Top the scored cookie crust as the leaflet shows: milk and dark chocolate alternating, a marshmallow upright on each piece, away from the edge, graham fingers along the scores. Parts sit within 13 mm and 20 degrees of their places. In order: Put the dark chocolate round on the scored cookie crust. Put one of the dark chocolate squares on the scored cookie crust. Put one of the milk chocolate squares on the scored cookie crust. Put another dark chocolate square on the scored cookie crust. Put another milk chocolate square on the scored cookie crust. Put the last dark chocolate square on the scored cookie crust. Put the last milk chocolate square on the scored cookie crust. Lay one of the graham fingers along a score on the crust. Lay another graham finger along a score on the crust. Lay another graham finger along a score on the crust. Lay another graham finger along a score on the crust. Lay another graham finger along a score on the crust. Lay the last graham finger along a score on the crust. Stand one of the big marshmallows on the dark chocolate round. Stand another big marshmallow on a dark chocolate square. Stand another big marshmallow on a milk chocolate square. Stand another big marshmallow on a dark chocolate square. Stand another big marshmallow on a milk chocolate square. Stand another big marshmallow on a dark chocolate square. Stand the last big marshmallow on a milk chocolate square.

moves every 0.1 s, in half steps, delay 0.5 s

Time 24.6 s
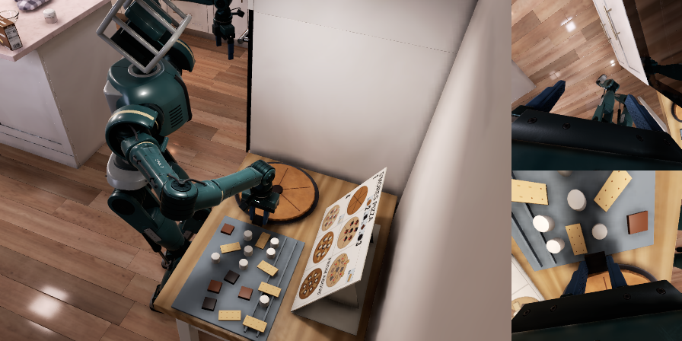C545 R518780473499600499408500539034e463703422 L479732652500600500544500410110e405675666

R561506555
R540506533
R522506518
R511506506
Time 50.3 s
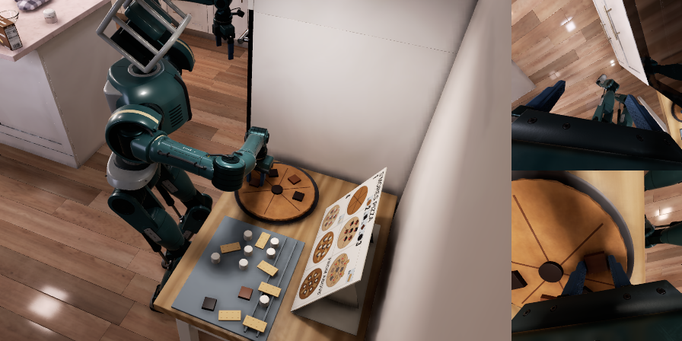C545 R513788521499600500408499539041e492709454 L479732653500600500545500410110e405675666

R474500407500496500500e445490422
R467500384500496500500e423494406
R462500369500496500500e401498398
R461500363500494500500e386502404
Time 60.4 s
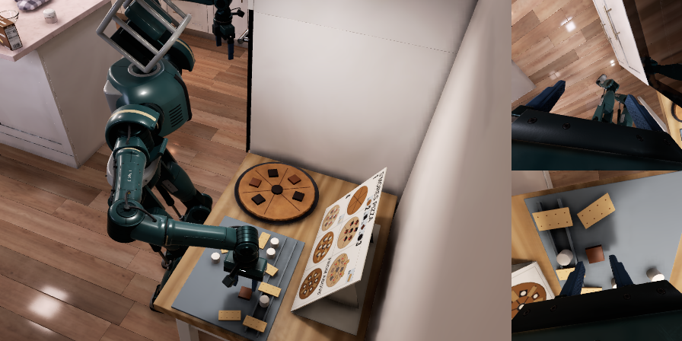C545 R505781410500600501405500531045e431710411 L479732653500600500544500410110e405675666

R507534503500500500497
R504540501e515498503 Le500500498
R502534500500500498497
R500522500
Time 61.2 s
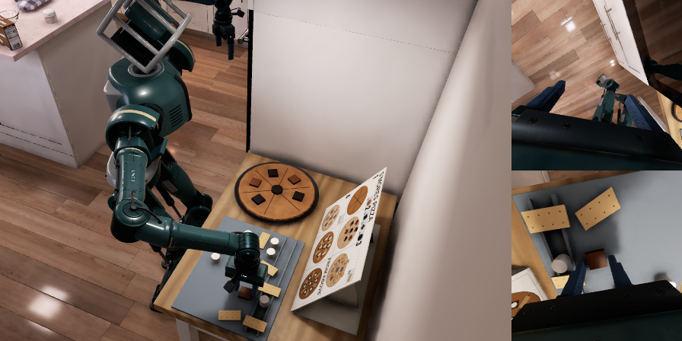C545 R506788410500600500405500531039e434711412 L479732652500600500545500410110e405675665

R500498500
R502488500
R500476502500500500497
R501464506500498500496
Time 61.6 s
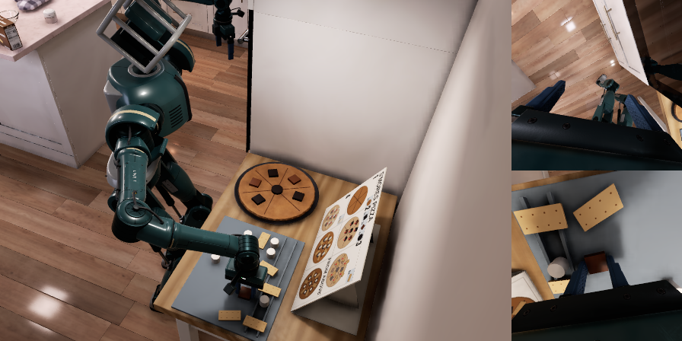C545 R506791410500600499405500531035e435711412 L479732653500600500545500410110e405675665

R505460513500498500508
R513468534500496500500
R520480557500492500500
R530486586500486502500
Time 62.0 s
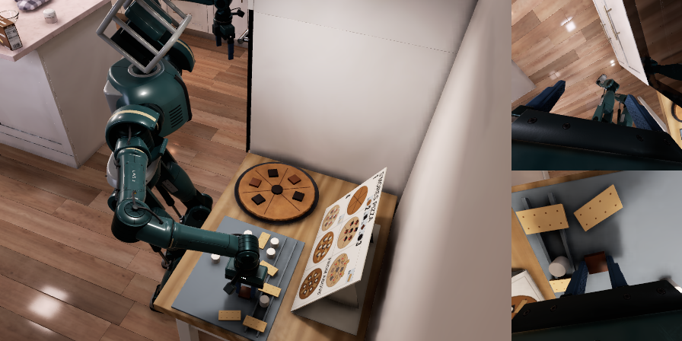C545 R506788410500600500405500531034e434711412 L479732653500600500545500410110e405675665

R539490606500482502500
R544492622500480500500e572482520
R545496627502482500500e577482525
R546496629502482500500e585484533
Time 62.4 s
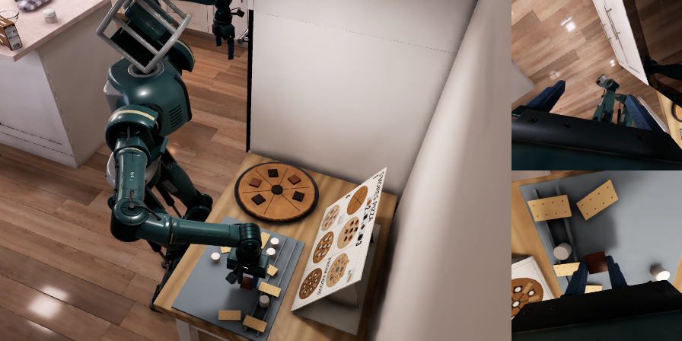C545 R508782417501600500404501527034e435709412 L479732652500600500545500410110e405675665

R544500632502480500500e591490542
R546500629500480500500e590488550
R546500629502480500500
R544502623502480500500
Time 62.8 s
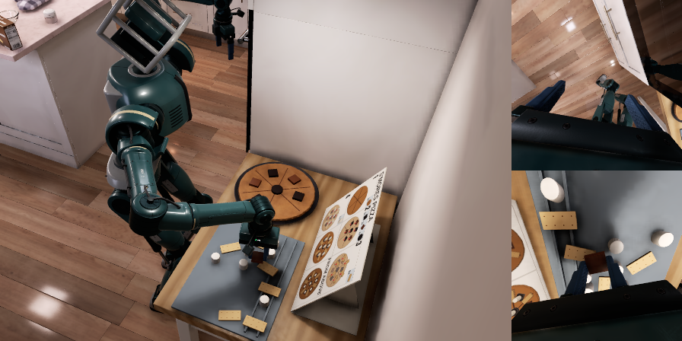C545 R517780441500600499401500514034e449706416 L479732653500600500545500410110e405675665

R540504614500482498500
R532506595500486498500
R525506572502490500500
R516508546502494500500
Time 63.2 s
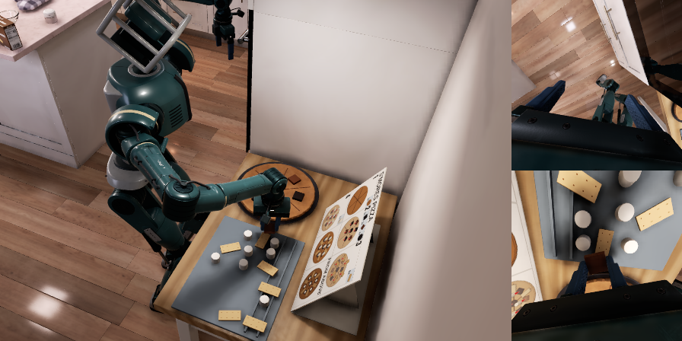C545 R525780466500600499400500502034e464705423 L479732652500600500544500410110e405675665

R510506527500496500500
R504506511
R503506504
hold
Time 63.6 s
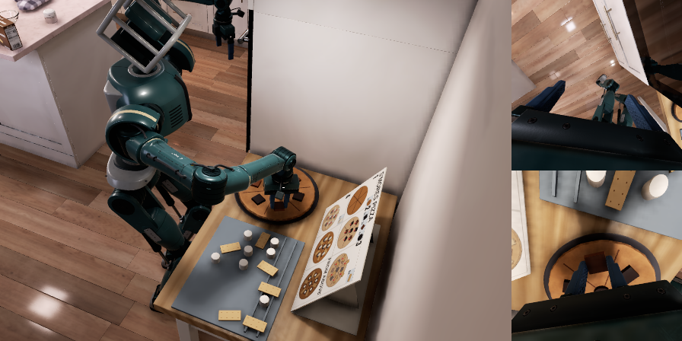C545 R533781490500600500401500489034e482706439 L479732653500600500544500410110e405675665

R500502498
hold
hold
R500512498500498498500
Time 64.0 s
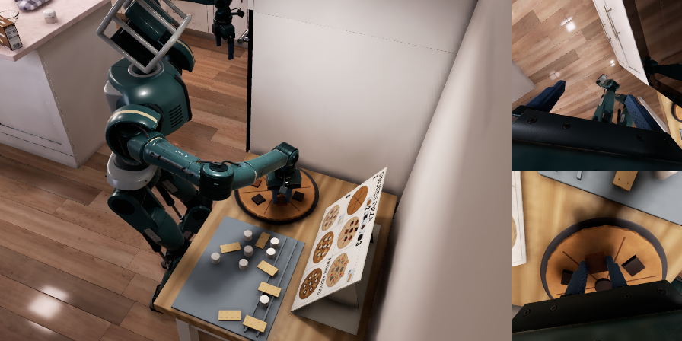C545 R535782494500600500401500487034e485706442 L479732653500600500545500410110e405675665

R500522498e500504500
R500524498e503502504
R502518500502500500500e500506500
R502514500
R500510500500500500510
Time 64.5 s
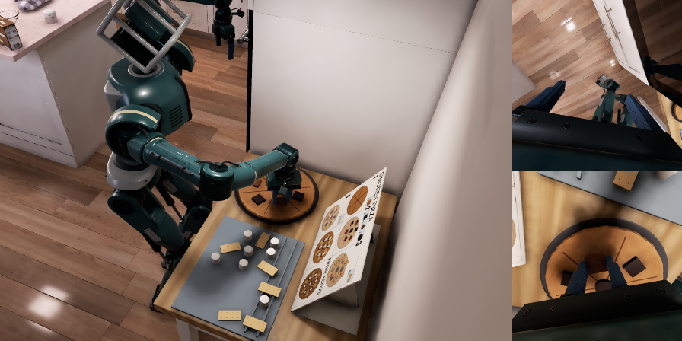C545 R535783493500600500401500487034e485707442 L479732653500600500545500410110e405675665

R500504500500500500507
hold
hold
R500498500
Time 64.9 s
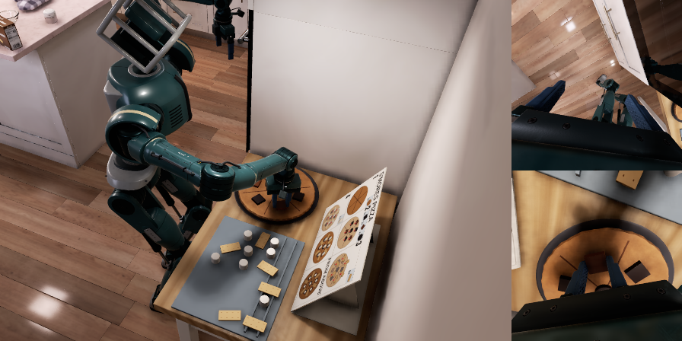C545 R535787493501600500401501486034e485708442 L479732653500600500545500410110e405675665

R500488500
R500476500
R499464496
R499462486500496500500
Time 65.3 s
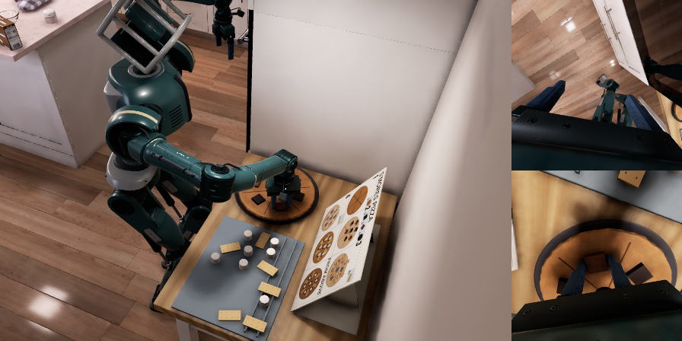C545 R535788493501600500401501486041e485709442 L479732653500600500545500410110e405675665

R495474466500490500500
R493490446500484500500
R489500419500478500500
R487502399500474500500
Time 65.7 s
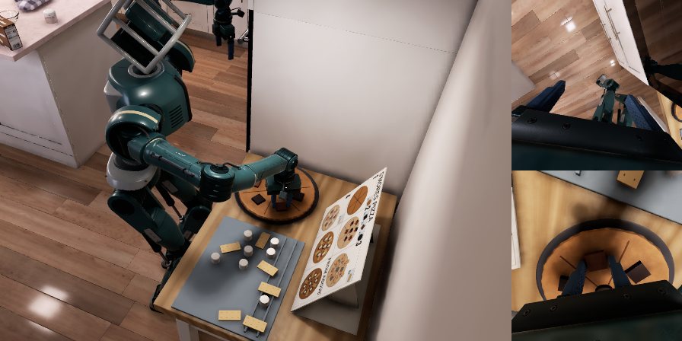C545 R535786493501600500401501486041e485708442 L479732653500600500545500410110e405675665

R484500383500470500500e442498447
R485500379498466500500
R484500377498466500500
R485500379500466500500
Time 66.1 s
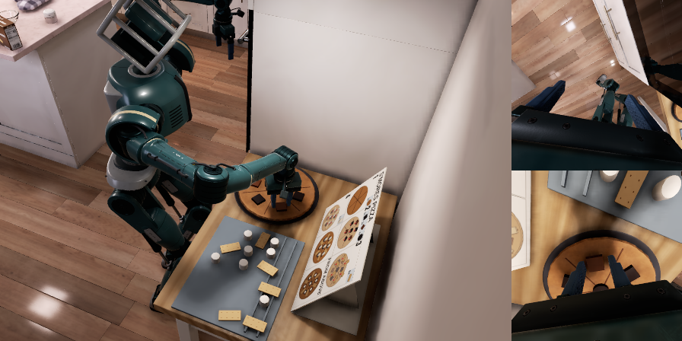C545 R534780484501600500403501478041e478706435 L479732653500600500545500410110e405675665

R483500381500466500500
R485500391500470500500
R489500410498476500500
R491500430498480500500
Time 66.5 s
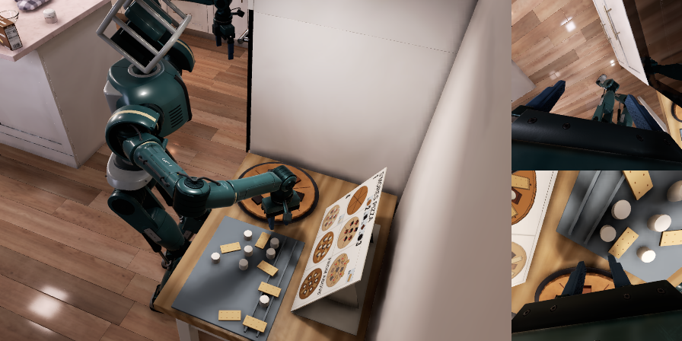C545 R531781460501600500410501456041e465706424 L479732653500600500545500410110e405675665

R495500456498486500500
R497502474500494500500
R498504490500498500500
R500504498
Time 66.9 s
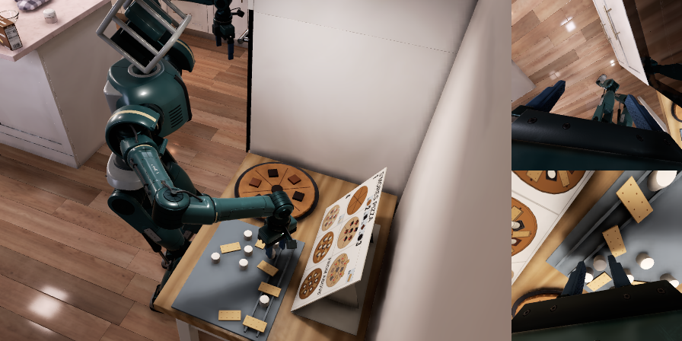C545 R527781435501600501422501437041e455708418 L479732652500600500544500410110e405675665

R500504500
Re502494502
R500500500
hold
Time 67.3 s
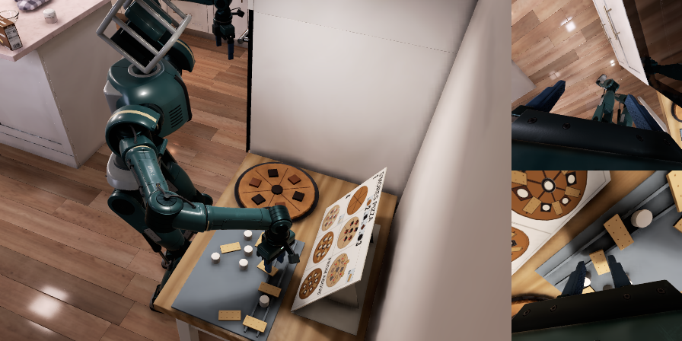C545 R526781427501600500428501431041e454708417 L479732653500600500545500410110e405675665

R500500500500498498500
R498504502496492489500
R495508505490488482500
R493508508490488480500
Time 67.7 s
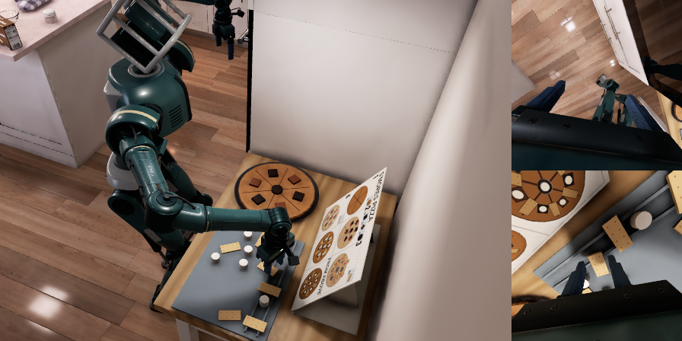C545 R526782427501600500428501431041e454708417 L479732652500600500545500410110e405675665

R497508507492490481500
R499516504496494489500
R498524500499498496497
R500524500500498500496
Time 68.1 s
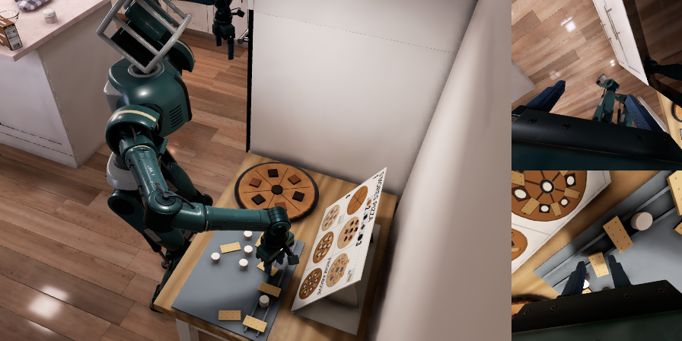C545 R526782427506600498431503428041e450708416 L479732653500600500545500410110e405675665

R500520500
R500514500500500500497
R500508500
R500504500500500500497
